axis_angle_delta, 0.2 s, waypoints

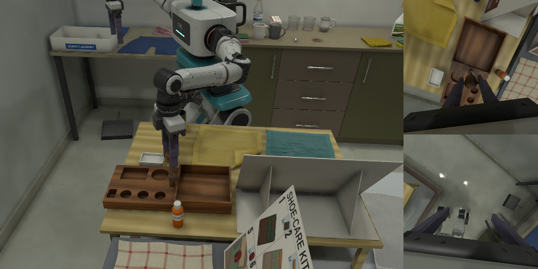R 390 -204 257, 0 0 -100, 0 -100 0, 128. L 440 638 146, 1 0 -100, -1 100 0, 42. Base. Camera 718 1435 809, -36 -75 -56, -91 42 2

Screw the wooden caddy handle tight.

right position: 0.0 0.0 0.0
left position: 0.0 0.0 0.0; rotation: 0.01 -0.01 -1.00 2.7; gripper: 3.0
base: 0.0 0.0 0.0
